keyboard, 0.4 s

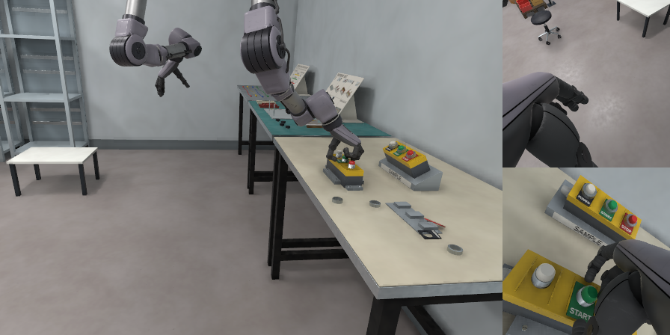R 326 354 1078, -1 100 4, 100 1 -2, 30, tips 15 15 109, 24 77 110, 5 43 74, -11 40 66, -27 38 59. L -331 188 1524, 28 92 29, 96 -28 -4, 96, tips 15 12 123, 26 -105 124, 5 -106 125, -16 -106 122, -40 -102 103. Base. Camera 1211, 1 34 94, 100 -4 0

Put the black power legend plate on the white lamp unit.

R> r21 l2
